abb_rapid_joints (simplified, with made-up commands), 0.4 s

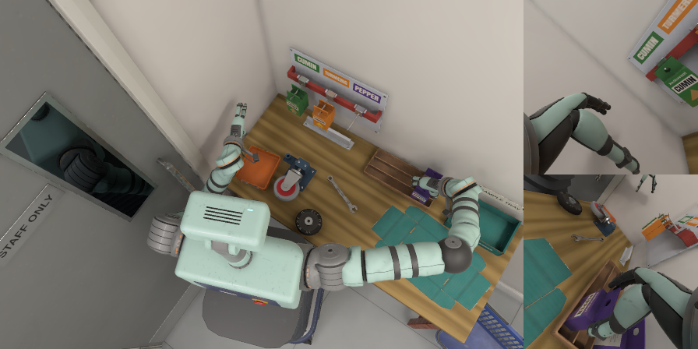R joints 53 92 -85 78 -43 59 62, 405 -496 950, 5 -3 -100, 42 91 0, 65, tips 12 0 104, 18 78 105, 3 78 106. L joints 23 9 -21 131 2 -96 59, 490 148 1123, 64 9 -76, -76 -11 -65, 81, tips 13 10 103, 18 -89 104, 3 -90 105. Torso joints 337. Base. Camera -110 -254 2406, 30 21 -93, 23 -96 -15
T_ROB_R: MoveAbsJ [53.1,91.6,-85.1,78.0,-42.5,58.9,62.4], v10, fine, tool0;
T_ROB_R: g_MoveTo 65.5;
T_ROB_R: Set_thumb [12.5,0.2,104.3];
T_ROB_R: Set_index [17.9,78.4,105.4];
T_ROB_R: Set_middle [3.1,78.2,105.6];
T_ROB_L: MoveAbsJ [22.6,9.3,-21.3,131.1,2.5,-96.1,59.3], v10, fine, tool0;
T_ROB_L: g_MoveTo 80.6;
T_ROB_L: Set_thumb [12.7,10.3,103.3];
T_ROB_L: Set_index [17.8,-89.1,104.2];
T_ROB_L: Set_middle [3.4,-89.6,105.2];
Set_torso [336.6];
Set_base [0.0,0.0,0.0];

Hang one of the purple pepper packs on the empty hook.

T_ROB_R: MoveAbsJ [51.3,89.6,-85.0,76.3,-41.3,57.6,60.9], v50, fine, tool0;
T_ROB_R: g_MoveTo 39.3;
T_ROB_R: Set_thumb [12.6,9.3,104.3];
T_ROB_R: Set_index [17.8,70.2,105.4];
T_ROB_R: Set_middle [3.1,70.6,105.6];
T_ROB_L: Set_index [17.8,-89.0,104.3];
T_ROB_L: Set_middle [3.4,-89.5,105.3];
Set_base [-0.2,-0.1,0.0];
